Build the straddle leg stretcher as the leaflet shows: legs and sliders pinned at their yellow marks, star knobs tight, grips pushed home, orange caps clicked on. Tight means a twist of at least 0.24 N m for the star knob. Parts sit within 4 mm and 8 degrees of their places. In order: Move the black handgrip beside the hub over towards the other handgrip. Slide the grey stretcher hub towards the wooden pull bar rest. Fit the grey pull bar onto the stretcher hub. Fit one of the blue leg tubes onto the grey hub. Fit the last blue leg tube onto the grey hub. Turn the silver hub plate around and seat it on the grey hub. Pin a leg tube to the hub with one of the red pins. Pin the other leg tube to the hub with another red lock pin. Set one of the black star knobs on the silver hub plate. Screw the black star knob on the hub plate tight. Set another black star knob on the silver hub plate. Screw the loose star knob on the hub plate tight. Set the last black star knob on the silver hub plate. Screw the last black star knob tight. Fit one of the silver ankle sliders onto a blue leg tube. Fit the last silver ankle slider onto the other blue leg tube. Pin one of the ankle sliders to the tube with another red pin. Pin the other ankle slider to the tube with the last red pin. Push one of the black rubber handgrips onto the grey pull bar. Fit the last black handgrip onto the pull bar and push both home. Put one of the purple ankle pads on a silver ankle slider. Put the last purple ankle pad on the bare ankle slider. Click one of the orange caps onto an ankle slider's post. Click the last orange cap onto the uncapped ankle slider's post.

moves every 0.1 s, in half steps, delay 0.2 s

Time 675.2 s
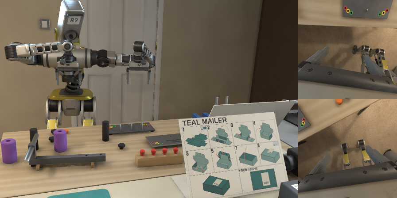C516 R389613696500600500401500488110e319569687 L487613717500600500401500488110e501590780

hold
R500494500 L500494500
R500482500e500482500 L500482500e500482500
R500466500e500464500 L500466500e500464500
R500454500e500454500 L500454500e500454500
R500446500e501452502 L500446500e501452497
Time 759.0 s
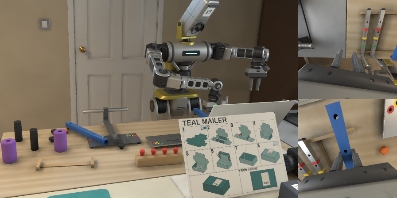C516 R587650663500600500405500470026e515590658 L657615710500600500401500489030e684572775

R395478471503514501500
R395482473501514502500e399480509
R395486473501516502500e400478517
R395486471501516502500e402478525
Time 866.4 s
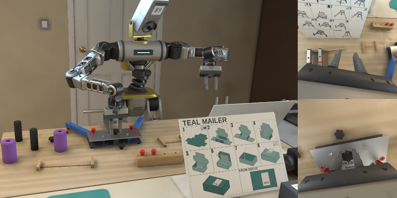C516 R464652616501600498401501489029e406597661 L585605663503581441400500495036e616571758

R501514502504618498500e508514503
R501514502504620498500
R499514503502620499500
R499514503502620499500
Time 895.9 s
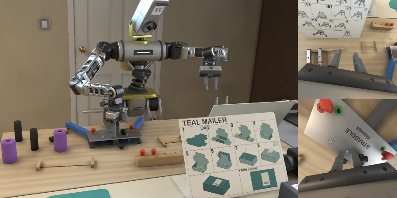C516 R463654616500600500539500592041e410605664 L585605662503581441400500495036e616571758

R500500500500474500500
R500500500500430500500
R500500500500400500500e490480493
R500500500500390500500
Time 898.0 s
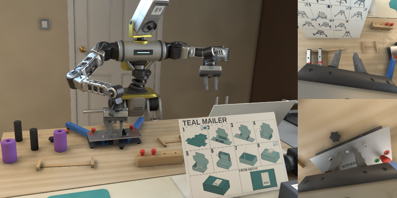C516 R463654616500600500401500489025e407597661 L585605662503581441400500495036e616571758

R500500500500520500500
R500500500500558500500
R500500500500564500500
R500500500500534500500
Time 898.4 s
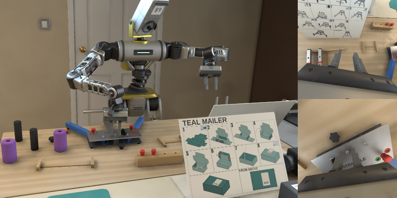C516 R463654616500600500400500508025e407597661 L585605662503581441400500495036e616571758

hold
hold
R500500500500534500500
R500500500500564500500e498502501
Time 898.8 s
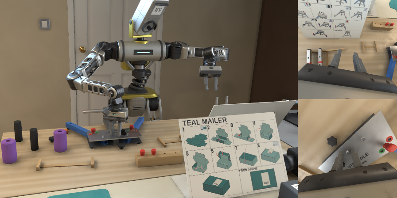C516 R463654616500600500403500523025e407598661 L585605662503581441400500495036e616571758

R500502500500548500500
R500500500500518500500
hold
hold
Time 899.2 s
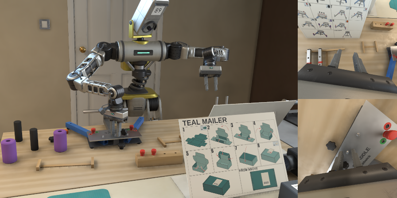C516 R463654616500600500415500552025e407599661 L585605662503581441400501495036e616571758

R500500500500534500500
R500500500500564500500
R500500500500548500500
hold
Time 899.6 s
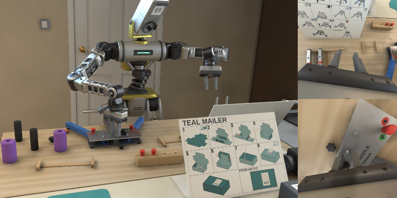C516 R463654616500600500425500566025e408599662 L585605662503581441400500495036e616571758

hold
hold
R500500500500534500500
R500500500500564500500
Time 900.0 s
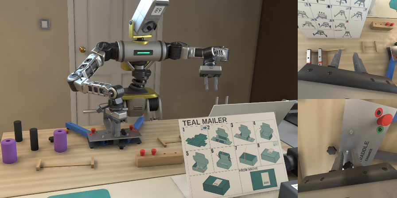C516 R463654616500600500435500576025e408600662 L585605662503581441400500495036e616571758

R500500500500548500500
R500500500500518500500
hold
hold
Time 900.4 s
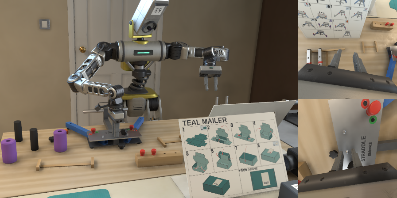C516 R463654616500600500462500592025e408601663 L585605662503581441400500495036e616571758

R500500500499534498500
R500500500499562498500
R500500500500548500500e501502502
hold
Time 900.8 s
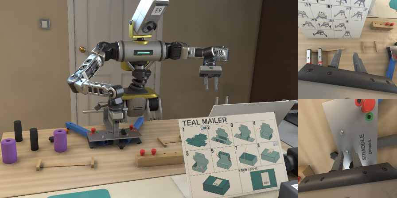C516 R463654616501600500484500599025e408603663 L585605662503581441400500495036e616571758

hold
hold
R500500500500534500500
R500500500500564500500
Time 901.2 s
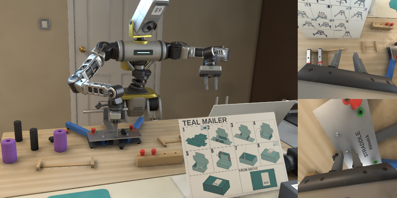C516 R463654616501600500492500600025e408602663 L585605662503581441400500495036e616571758

R501500502500548500500
R500500500500518500500
hold
hold
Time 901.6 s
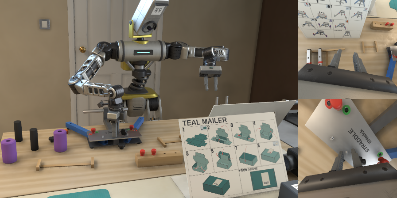C516 R463654616501600500523500597025e409604664 L585605662503581441400500495036e616571758

R500500500500524500500
R500500500500544500500
R500500500500532500500
hold
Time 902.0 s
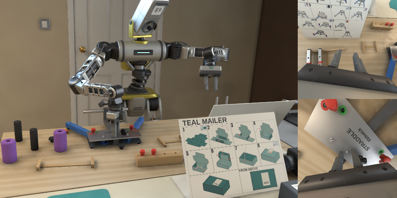C516 R463654616501600500539500592025e409605664 L585605662503581441400500495036e616571758

R500500500500502500500
hold
hold
R500500500500500500518
hold
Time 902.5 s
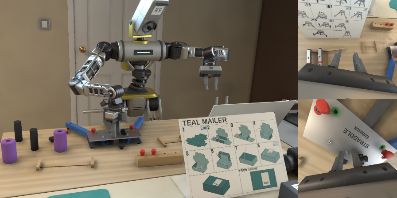C516 R463654616501600500544500590025e410605664 L585605662503581441400500495036e616571758

hold
hold
R500500500500492500500
R500500500500452500500
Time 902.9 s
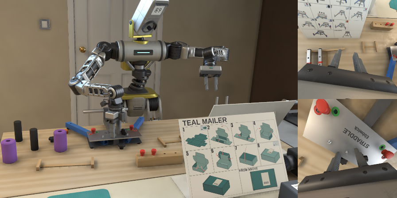C516 R463654616501600500544500590043e410605664 L585605662503581441400500495036e616571758

R499500498500412500500e492480493
R499500498500392500500
R499500498498388501500
R500500500500388500500
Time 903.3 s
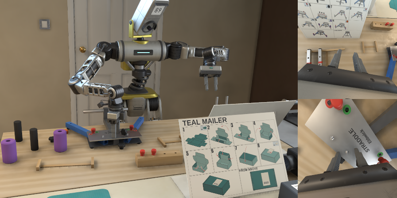C516 R463654616501600500511500599043e409603664 L585605662503581441400500495036e616571758

R502498499500388500500
R500500500500388500500
R500500500500386500500e494480492
R500500500500388500500
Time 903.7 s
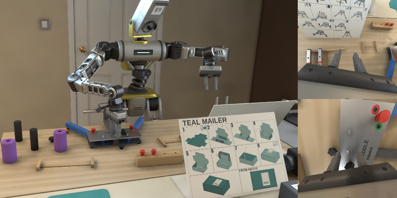C516 R463654616500600500426500568043e408600662 L585605662503581441400500495036e616571758

R500500500500396500500
R500500500500434500500
R500500500500476500500
R500500500
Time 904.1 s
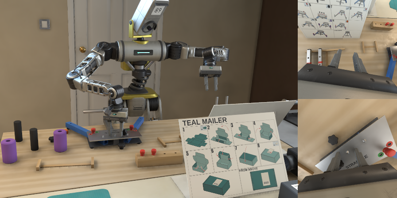C516 R463654616500600500400500503043e407597661 L585605662503581441400500495036e616571758

hold
R500500500500500500482
hold
hold
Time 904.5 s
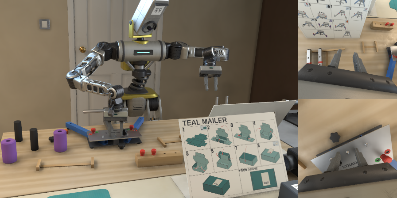C516 R463654616500600500400500492043e407597661 L585605662503581441400501495036e616571758

hold
R500500500500508500500
R500500500500540500500
R500500500500566500500
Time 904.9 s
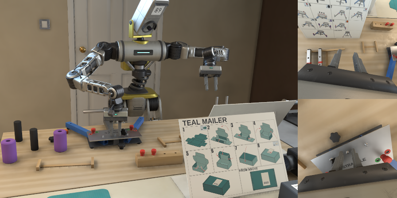C516 R463654616500600500400500493025e407597661 L585605662503581441400500495036e616571758

R500500500500550500500
R500500500500520500500
hold
hold
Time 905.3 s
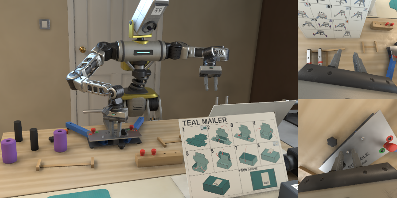C516 R463654616500600500404500527025e407598661 L585605662503581441400500495036e616571758

R500500500500534500500
R500500500500562500500
R500500500500548500500
R500500500
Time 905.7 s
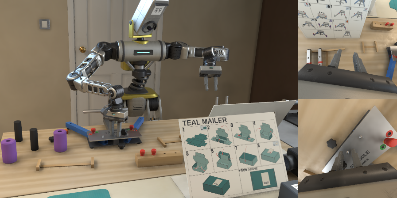C516 R463654616500600500412500548025e408599662 L585605662503581441400500495036e616571758

hold
hold
R500500500500534500500e499496498
R500500500500564500500
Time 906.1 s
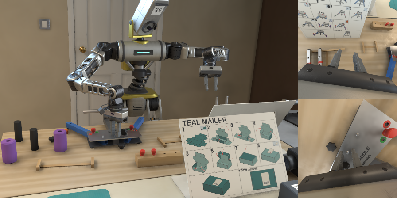C516 R463654616500600500417500555025e408599662 L585605662503581441400500495036e616571758

R500500500500548500500
R500500500500518500500
R500500500
hold
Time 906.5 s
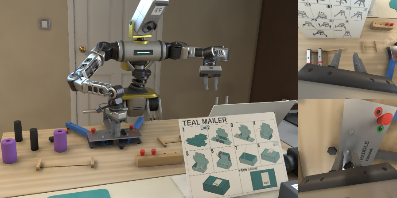C516 R463654616500600500438500578025e408600662 L585605662503581441400500495036e616571758

R500500500500504500500
R500500500500534500500
R500500500500560500500
R500500500500546500500
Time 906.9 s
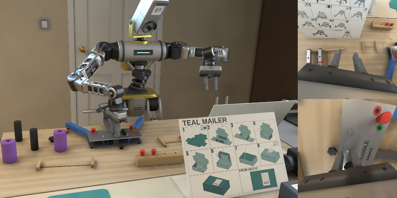C516 R463654616500600500446500584025e408600662 L585605662503581441400500495036e616571758

hold
hold
hold
R500500500500534500500
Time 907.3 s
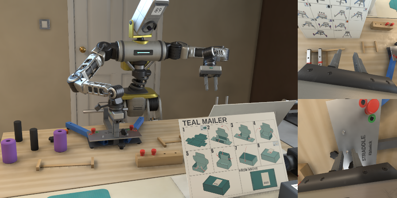C516 R463654616500600500465500594025e408601663 L585605662503581441400500495036e616571758

R500500500500564500500
R500500500500548500500
hold
R500500500500502500500
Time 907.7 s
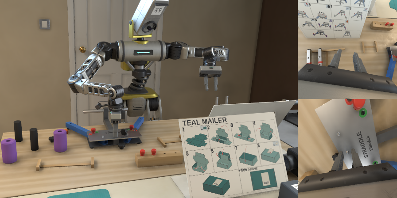C516 R463654616500600500492500600025e409602663 L585605662503581441400500495036e616571758

hold
R500500500500506500500
R500500500500534500500
R500500500500560500500e501504502
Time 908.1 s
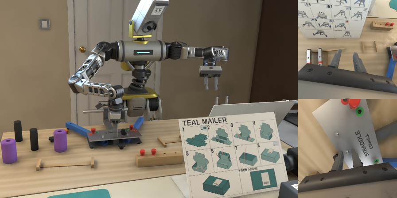C516 R463654616500600500497500600025e409603663 L585605662503581441400500495036e616571758

R500500500500546500500
hold
hold
hold
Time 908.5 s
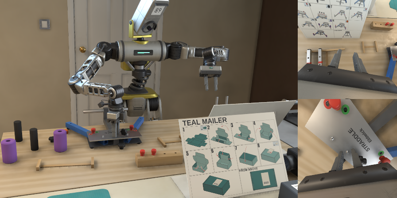C516 R463654616500600500526500597025e409603663 L585605662503581441400500495036e616571758

R500500500500520500500
R500500500500538500500
R500500500500530500500
hold
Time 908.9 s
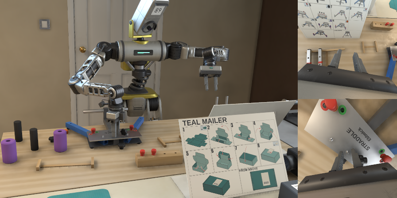C516 R463654616500600500539500592025e409604664 L585605662503581441400500495036e616571758

hold
R500502500500500500518
hold
hold
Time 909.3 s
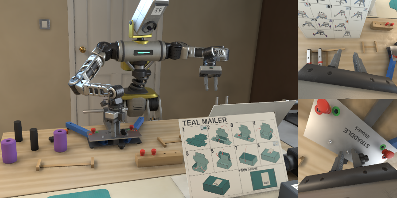C516 R463654616500600500544500590025e410604664 L585605662503581441400500495036e616571758

hold
R500500500500492500500
R500500500500452500500
R500498500500412500500
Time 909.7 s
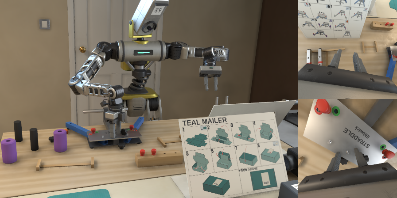C516 R463654616500600500542500591043e410605664 L585605662503581441400500495036e616571758

R500498500500392500500
R500500500500388500500e490480493
R500500500500388500500
R500498500500388500500
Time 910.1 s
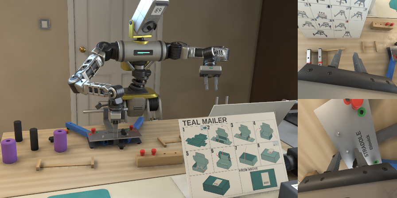C516 R463654616500600500470500595043e408601663 L585605662503581441400500495036e616571758

R500500500500388500500
R499500498500388500500
R500500500500388500500
R500500500500396500500e495482494
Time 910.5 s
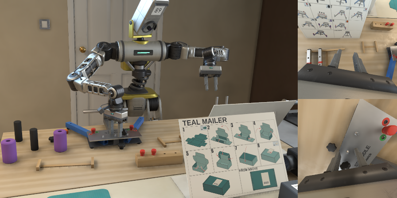C516 R463654616500600500409500542043e407599662 L585605662503581441400500495036e616571758

R500500500500434500500
R500500500500476500500
hold
hold
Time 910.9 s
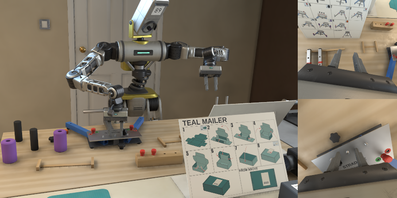C516 R463654616500600500400500493043e407596661 L585605662503581441400500495036e616571758

R498500501
R499500503500500500482
hold
hold
hold
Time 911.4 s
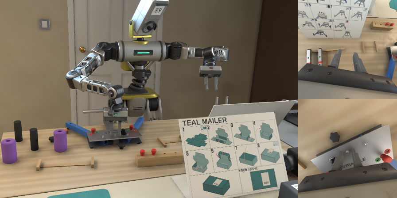C516 R463654616500600500400500492025e406596661 L585605662503581441400500495036e616571758

R500500500501506502500
R500500500501540502500
R500500500500568500500
R500500500499552498500
hold
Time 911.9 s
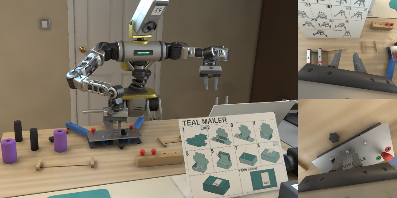C516 R463654616499600500401499512025e407597661 L585605662503581441400500495036e616571758

hold
hold
R500500500500534500500
R500500500500564500500
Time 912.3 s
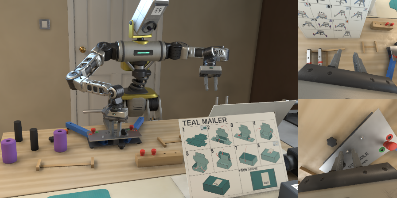C516 R463654616500600500404500527025e407598661 L585605662503581441400500495036e616571758

R500502500502548499500
hold
R500500500500502500500
hold
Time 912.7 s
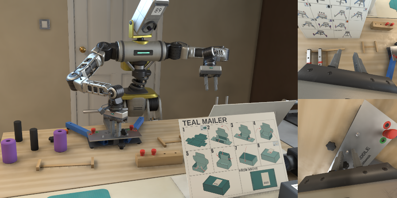C516 R463654616501600500417500555025e407599662 L585605662503581441400500495036e616571758

hold
R500500500500534500500
R500500500500564500500
R500500500500548500500
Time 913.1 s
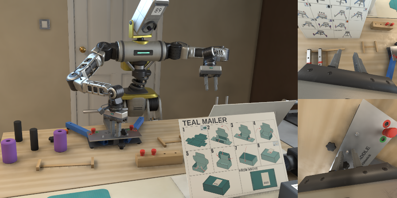C516 R463654616500600500418500558025e407600662 L585605662503581441400500495036e616571758

hold
R500500500500502500500
hold
R500500500500506500500e499494498
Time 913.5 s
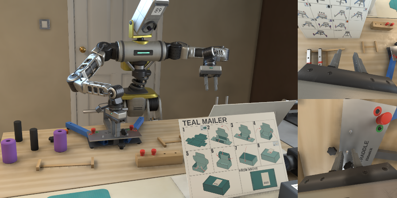C516 R463654616500600500438500578025e408601662 L585605662503581441400500495036e616571758

R500500500500534500500e500498500
R500500500500558500500
R500500500500544500500
R500500500
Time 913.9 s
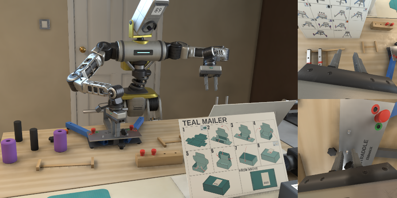C516 R463654616500600500452500588025e408601663 L585605662503581441400500495036e616571758

R500500500500502500500
hold
R500500500500506500500
R500500500500534500500
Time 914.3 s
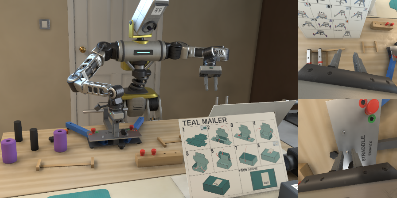C516 R463654616500600500464500593025e408601663 L585605662503581441400500495036e616571758

R500500500500558500500
R500500500500544500500
hold
R500500500500502500500
